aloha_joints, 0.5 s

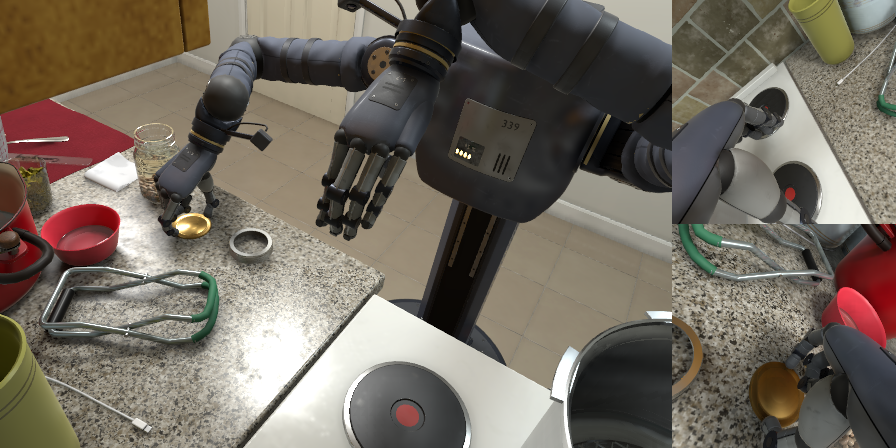R joints 25 78 -20 125 58 -73 45, 473 -364 8, 0 0 -100, 100 -9 0, 36, tips 15 12 116, 15 81 118, 6 44 72, -10 40 63, -21 39 57. L joints 119 12 -82 91 82 -96 78, 507 -36 252, 0 0 -100, -100 0 0, 96, tips 15 12 123, 21 -106 124, 4 -106 125, -13 -107 122, -28 -104 102. Torso joints 619. Camera 887 158 559, -67 -38 -64, -56 83 9
[2.076, 0.211, -1.429, 1.584, 1.434, -1.684, 1.357, 1.00, 0.015, 0.012, 0.123, 0.021, -0.106, 0.124, 0.004, -0.106, 0.125, -0.013, -0.107, 0.122, -0.028, -0.104, 0.102, 0.430, 1.370, -0.355, 2.180, 1.014, -1.272, 0.792, 0.37, 0.015, 0.012, 0.116, 0.015, 0.081, 0.118, 0.006, 0.044, 0.072, -0.010, 0.040, 0.063, -0.021, 0.039, 0.057, 0.619]

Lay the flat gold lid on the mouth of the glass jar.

[2.076, 0.211, -1.429, 1.584, 1.434, -1.684, 1.356, 1.00, 0.015, 0.012, 0.123, 0.021, -0.106, 0.124, 0.004, -0.106, 0.125, -0.013, -0.107, 0.122, -0.028, -0.104, 0.102, 0.548, 1.346, -0.330, 2.173, 1.096, -1.395, 0.750, 0.21, 0.016, 0.019, 0.115, 0.016, 0.075, 0.116, 0.006, 0.044, 0.066, -0.010, 0.040, 0.058, -0.020, 0.040, 0.053, 0.619]
